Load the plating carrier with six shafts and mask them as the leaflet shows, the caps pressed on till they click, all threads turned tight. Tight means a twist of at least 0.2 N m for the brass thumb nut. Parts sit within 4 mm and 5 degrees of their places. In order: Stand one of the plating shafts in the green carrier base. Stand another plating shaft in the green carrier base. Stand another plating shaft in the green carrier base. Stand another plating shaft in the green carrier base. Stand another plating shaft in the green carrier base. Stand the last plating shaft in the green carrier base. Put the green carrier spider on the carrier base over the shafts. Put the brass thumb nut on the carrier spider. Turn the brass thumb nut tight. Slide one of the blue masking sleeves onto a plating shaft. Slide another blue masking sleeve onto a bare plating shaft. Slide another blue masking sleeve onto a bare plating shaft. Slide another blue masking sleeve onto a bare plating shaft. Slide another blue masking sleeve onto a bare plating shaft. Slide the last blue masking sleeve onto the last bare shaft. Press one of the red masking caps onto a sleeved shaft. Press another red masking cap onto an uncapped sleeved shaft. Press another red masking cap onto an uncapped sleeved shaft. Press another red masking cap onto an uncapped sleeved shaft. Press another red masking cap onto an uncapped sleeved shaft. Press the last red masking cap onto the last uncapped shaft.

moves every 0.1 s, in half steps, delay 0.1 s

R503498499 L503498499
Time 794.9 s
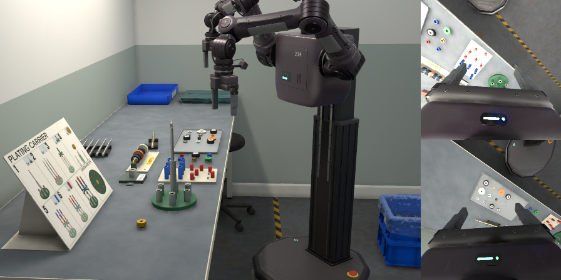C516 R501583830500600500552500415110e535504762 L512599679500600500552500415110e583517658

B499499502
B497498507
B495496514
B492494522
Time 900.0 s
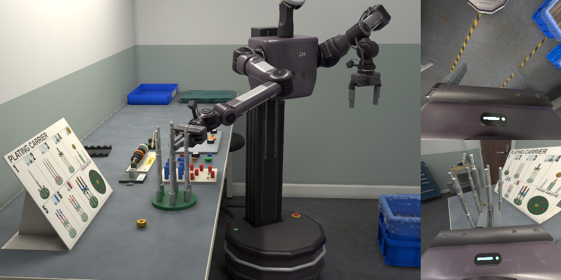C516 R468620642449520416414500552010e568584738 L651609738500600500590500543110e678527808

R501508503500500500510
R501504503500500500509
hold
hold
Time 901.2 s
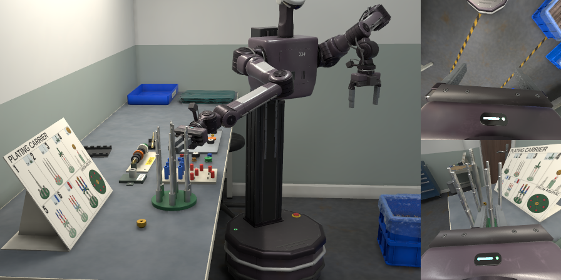C516 R469622644449521416414500552019e570584739 L651609738500600500590500543110e678527808

R500472536501500498500
R483456534504500497500
R467438530505500498500
R451426524506500496500
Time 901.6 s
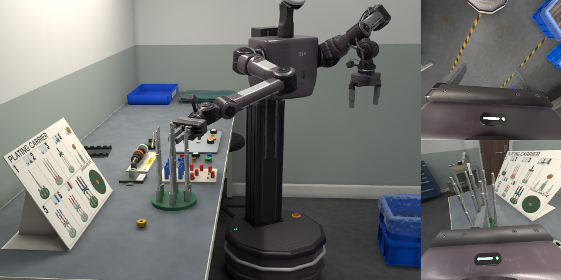C516 R466612651449523417414500552019e571580739 L651609738500600500590500543110e678527808

R441418519507500495500
R434416518507500495500
R436416519507500495500
R437416517507500495500
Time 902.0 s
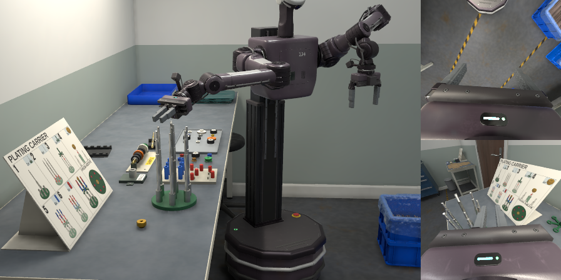C516 R452595654451530418414500552019e562573734 L651609738500600500590500543110e678527808

R439416518506500496500
R444426516506500496500
R452436514506500496500
R465452511504500497500
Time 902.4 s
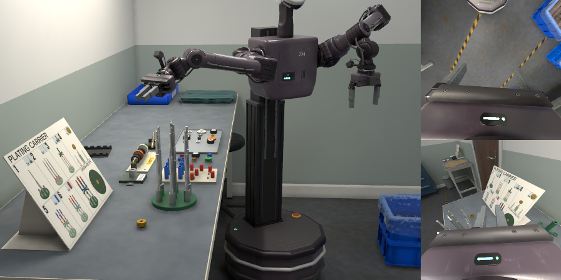C516 R439579657451535420415500552019e548567730 L651609738500600500590500543110e678527808

R479468510
R493484505500500500500
hold
hold
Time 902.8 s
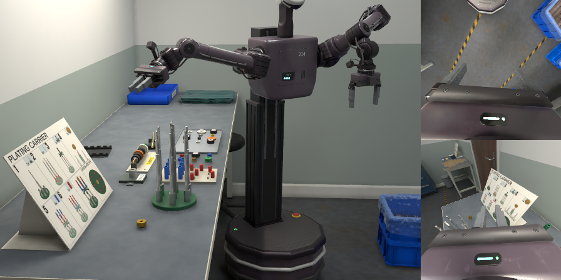C516 R437575658452536420414500552019e544565730 L651609738500600500590500543110e678527808

hold
hold
R500496504 B504499498
B511498494
B519496489
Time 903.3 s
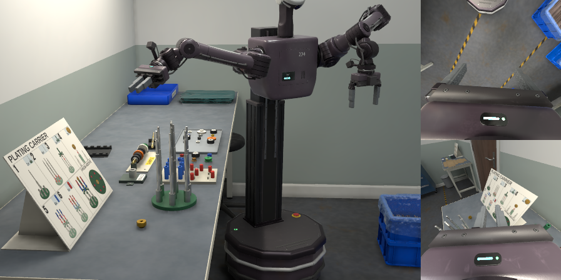C516 R436575658451536420415500552019e544565728 L650608738500600500590500543110e678527805

B525494484
R502502496 B532492481
B537491478
B542490475
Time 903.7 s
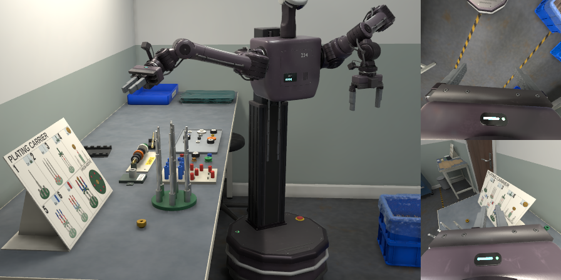C516 R429575653447536423418500557019e540565717 L647609721500600500593500538110e679527786

B545490473
B547489471
B547488471
B547488471
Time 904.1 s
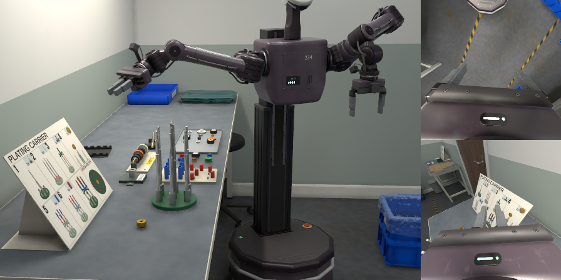C516 R418575646441536428423500563019e533565700 L641609695500600500595500530110e677527757

B546489472
B544490474
B540491476
B535492479
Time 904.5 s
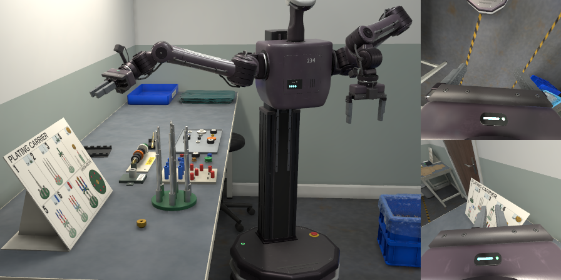C516 R405575640435536433428500570019e525565685 L632609670500600500598500522110e674527729

B529493482
B522495486
B515497490
B508498495
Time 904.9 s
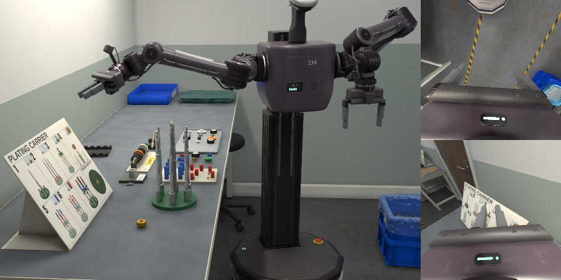C516 R397575637432536437432500573019e520565677 L625609656500600500599499517110e671527715

R504494506500500500500
R503496504
hold
hold
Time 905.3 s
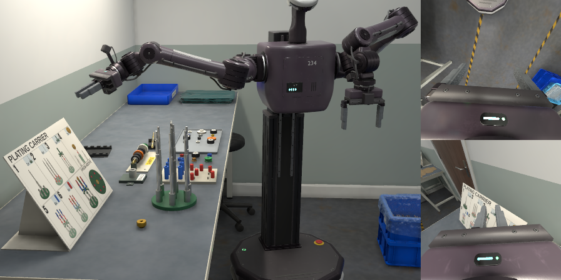C516 R397575638431536437432500574019e520565676 L625609655500600500599500516110e671527714

hold
hold
hold
hold
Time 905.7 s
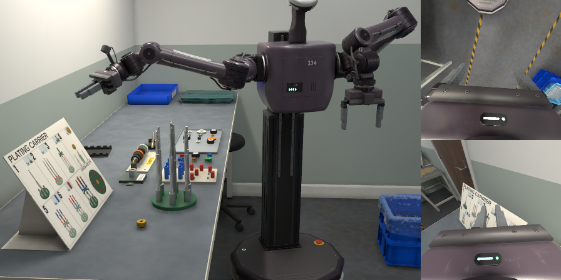C516 R397575637431536437432500574019e520565676 L625609655500600500599500516110e671527714

hold
R499494506500502500500
R490490515501504498500e492488503
R481482528503508499500e490472506
